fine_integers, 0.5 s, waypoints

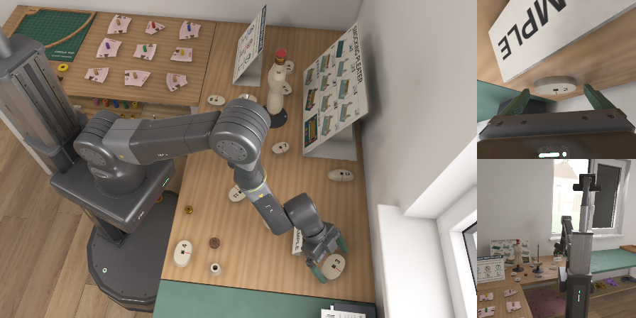R 735 88 24, 63 -13 -77, 21 98 0, 109. Base. Camera 634 -337 1096, -25 48 -84, 88 47 1
73469,8833,2414,2596,24347,-899,10875,0,0,0

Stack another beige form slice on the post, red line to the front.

73669,8743,1596,2475,24359,-868,10875,1,-7,-1
